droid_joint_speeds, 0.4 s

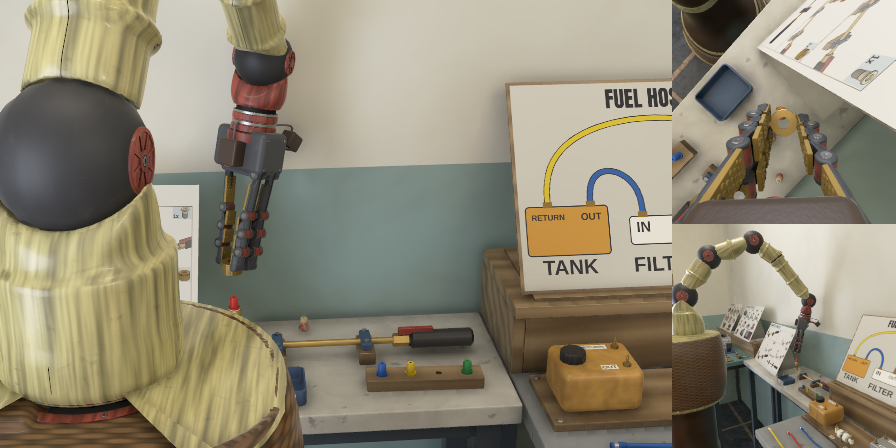R joints 11 37 25 81 10 50 -158, 606 -75 169, -19 17 -97, 65 76 1, 27. Torso joints 413. Camera -774 -200 748, 93 -1 -36, -2 -100 -1

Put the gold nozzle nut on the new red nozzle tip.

[-0.01, 0.13, 0.05, -0.05, -0.02, -0.10, -0.13, 0.99, 0.000]
